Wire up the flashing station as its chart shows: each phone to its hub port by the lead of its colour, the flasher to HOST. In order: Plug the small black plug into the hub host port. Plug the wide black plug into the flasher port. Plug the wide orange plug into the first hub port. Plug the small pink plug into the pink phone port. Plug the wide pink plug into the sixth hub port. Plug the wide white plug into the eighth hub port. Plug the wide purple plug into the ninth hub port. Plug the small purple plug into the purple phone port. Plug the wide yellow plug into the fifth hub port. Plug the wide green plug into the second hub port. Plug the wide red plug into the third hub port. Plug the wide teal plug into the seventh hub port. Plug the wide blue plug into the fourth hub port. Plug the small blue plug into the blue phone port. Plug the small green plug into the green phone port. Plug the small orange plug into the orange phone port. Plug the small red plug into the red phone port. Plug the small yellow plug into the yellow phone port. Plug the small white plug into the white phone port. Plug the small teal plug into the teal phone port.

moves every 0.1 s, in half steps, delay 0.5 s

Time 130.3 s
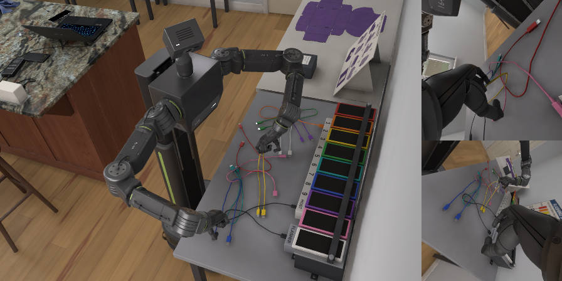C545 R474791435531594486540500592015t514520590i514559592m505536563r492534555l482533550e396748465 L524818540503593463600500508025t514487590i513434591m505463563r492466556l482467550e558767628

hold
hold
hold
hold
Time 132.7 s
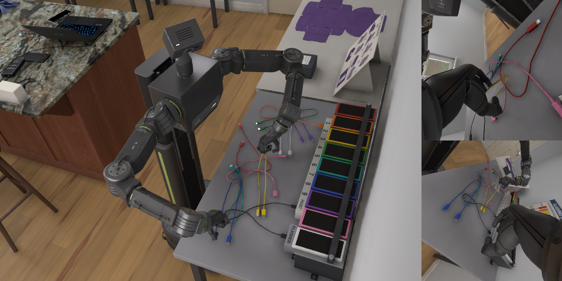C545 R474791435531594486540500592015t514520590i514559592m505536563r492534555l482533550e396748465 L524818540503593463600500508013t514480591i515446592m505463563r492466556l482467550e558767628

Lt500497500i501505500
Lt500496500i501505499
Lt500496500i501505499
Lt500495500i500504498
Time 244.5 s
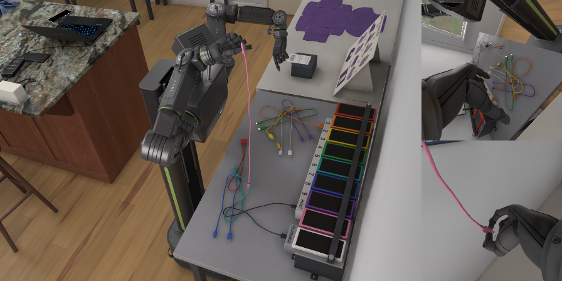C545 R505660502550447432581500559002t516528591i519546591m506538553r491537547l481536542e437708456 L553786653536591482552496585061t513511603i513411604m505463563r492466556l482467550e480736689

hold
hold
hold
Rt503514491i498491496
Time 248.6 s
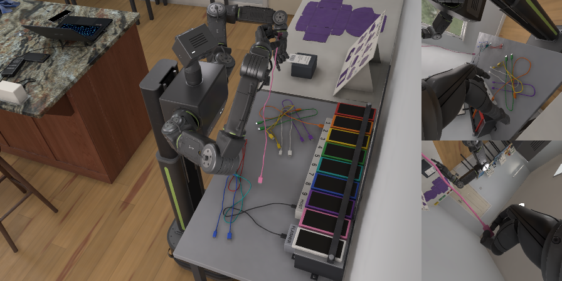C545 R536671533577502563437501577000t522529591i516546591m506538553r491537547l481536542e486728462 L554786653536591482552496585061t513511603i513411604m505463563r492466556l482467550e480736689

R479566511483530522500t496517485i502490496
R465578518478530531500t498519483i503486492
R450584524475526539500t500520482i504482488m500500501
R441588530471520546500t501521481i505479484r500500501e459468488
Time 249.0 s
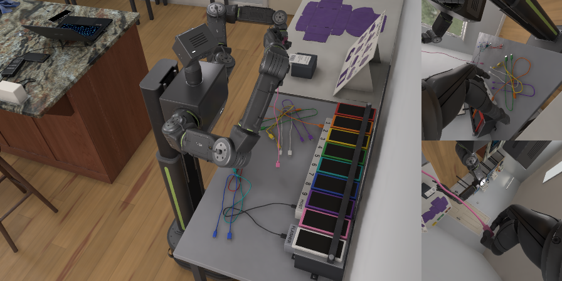C545 R539680537573514567433500574001t522529591i516546591m506538553r491537547l481536542e487729463 L553786653536591482552496585061t513511603i513411604m505463563r492466556l482467550e480736689

R437590529472516549500t501523479i505477482e465468493
R437594525472514549500e471474495
R448602502477512543500e471496485
R461608475483510535500i505477482e467520474
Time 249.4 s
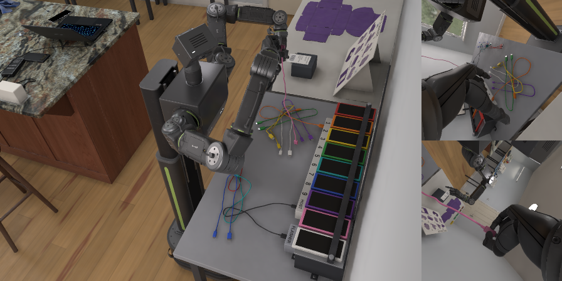C545 R536692539580530552446500584001t517530590i515548593m506538552r491537546l481536542e480728458 L554786653536591482552496585061t513511603i513411604m505463563r492466556l482467550e480736689

R478610447487510526500
R490610429492512519500
R501608417492518517500
R508608412494524518500
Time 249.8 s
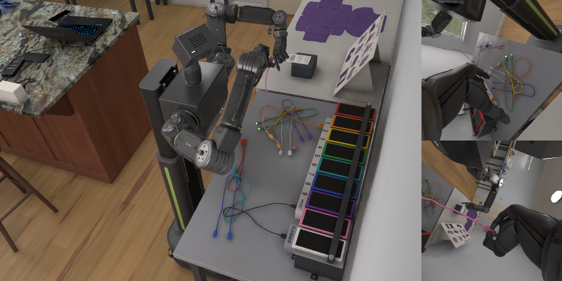C545 R526708543572558537454500589001t517530590i515548593m506538553r491537547l481536542e474724456 L553786653536591482552496585061t513511603i513411604m505463563r492466556l482467550e480736689

R516608408492534519500e438548466
R521608405493542522500e435538472
R524606405494546523500e440532479
R523604403496546525500e445532482
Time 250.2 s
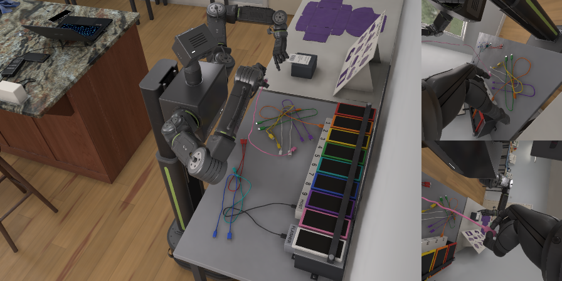C545 R523727535565570528460500592001t517530590i515548593m506538553r491537547l481536542e467732449 L553786653536591482552496585061t513511603i513411604m505463563r492466556l482467550e480736689

R518604402497538523500
R511604402498528519500
R502604400498518516500
R494604401499510514500
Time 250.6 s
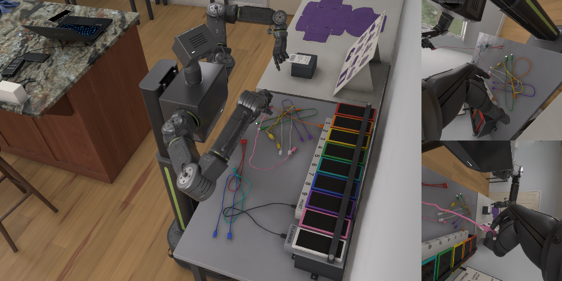C545 R526745519561578513479500598001t517530590i515548593m506538553r491537547l481536542e456740444 L553786653536591482552496585061t513511603i513411604m505463563r492466556l482467550e480736689

R491602401497506513500
R490602403497504513500
R492600410499506512500
R493598415500510510500e474520497
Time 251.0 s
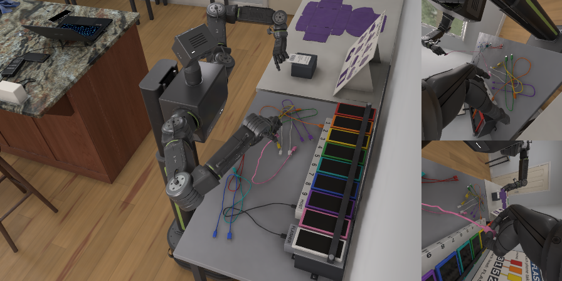C545 R529763502552586501499499600001t517530590i515548593m506538553r491537547l481536542e448747442 L554786653536591482552496585061t513511603i513411604m505463563r492466556l482467550e480736689

R495594425500514510500
R495590432499518507500
R498588438499518507500t500523480i505477481
R503582441499520507500
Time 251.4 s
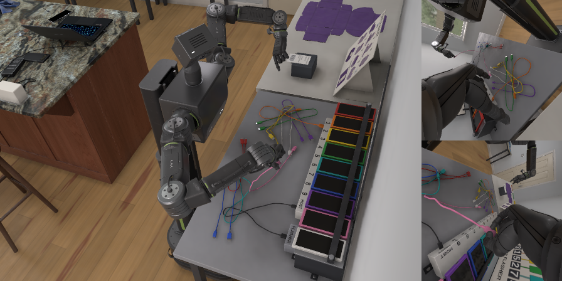C545 R528780486545589499503500600001t517530590i515548593m506538553r491537547l481536542e441753441 L553786653536591482552496585061t513511603i513411604m505463563r492466556l482467550e480736689

R512574449500518510500
R523562455500516513500
R532548462502512514500
R540536468503510515500
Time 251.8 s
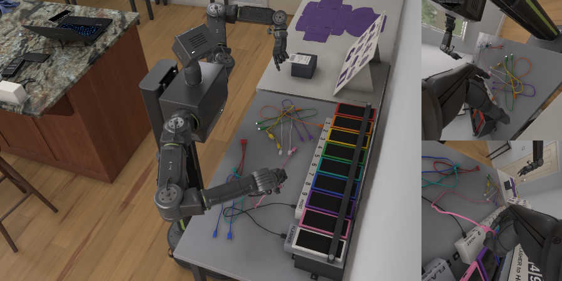C545 R528796473540592496511499599001t517530590i515548593m506538553r491537547l481536542e437756441 L553786653536591482552496585061t513511603i513411604m505463563r492466556l482467550e480736689

R541526474503508515500
R539520480503508512500
R526512487501504508500e538496504
Rt500521481i505478482e523498503
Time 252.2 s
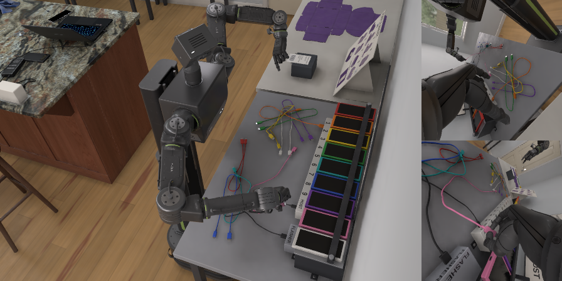C545 R530809465534594493520500598001t516530590i515548593m506538553r491537547l481536542e441760441 L553786653536591482552496585061t513511603i513411604m505463563r492466556l482467550e480736689

Rt499519484i504480485
Rt498515487i503484489m500500499r500500499
Rt497511491i502488493
hold
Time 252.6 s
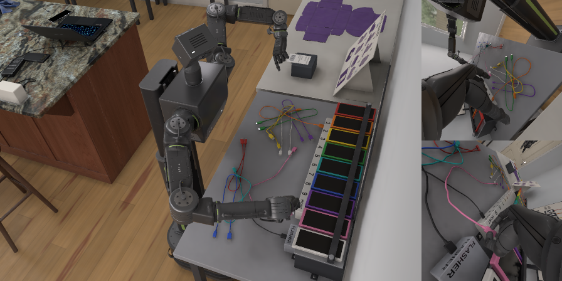C545 R537814460525597494525499597001t516530590i515548593m506538553r491537547l481536542e450761442 L553786653536591482552496585061t513511603i513411604m505463563r492466556l482467550e480736689

Rt499511492
Ri499490494m500500501
hold
hold
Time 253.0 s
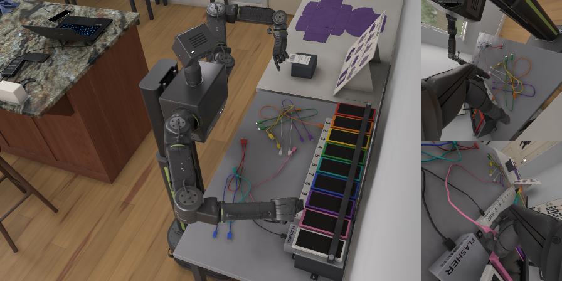C545 R538814460524597494525500597001t515529590i516548593m506538552r491537547l481536542e451761442 L553786653536591482552496585061t513511603i513411604m505463563r492466556l482467550e480736689

hold
Rt504511494i502488494
hold
hold
